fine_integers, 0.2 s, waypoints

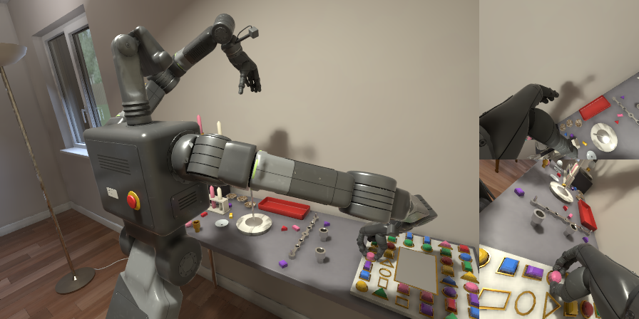R 419 -499 35, 0 0 -100, 29 96 0, 18, tips 15 30 124, 23 63 125, 6 63 125, -10 43 56, -22 42 51. L 420 -66 591, 0 0 -100, -100 0 0, 96, tips 15 12 123, 21 -106 124, 4 -106 125, -13 -107 122, -28 -104 102. Base. Camera -361 -580 608, 76 58 -29, 58 -81 -9
41899,-49856,3501,-4569,-31063,-32,1805,1484,2957,12417,2327,6272,12529,592,6252,12519,-1011,4286,5588,-2201,4219,5065,42050,-6574,59093,-22228,22200,30,9600,1507,1198,12309,2108,-10567,12423,400,-10621,12529,-1253,-10687,12155,-2814,-10438,10221,0,0,0

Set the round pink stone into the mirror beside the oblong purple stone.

41868,-49831,3222,-4574,-31075,-24,406,1554,4297,12028,2255,5774,12399,568,5578,12249,-1050,4330,5563,-2146,4174,5094,42012,-6519,59104,-22233,22202,17,9600,1507,1197,12309,2108,-10567,12423,400,-10621,12529,-1253,-10687,12155,-2814,-10439,10221,2,-25,-5
